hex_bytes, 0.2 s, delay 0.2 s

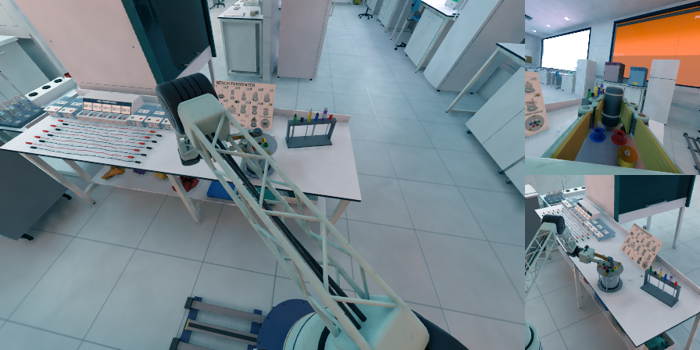R -34 635 770, 93 -2 37, 37 0 -93, 40. Base. Camera 865, 0 78 63, 100 0 0

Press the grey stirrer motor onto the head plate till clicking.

800800800800800800AAF800800800
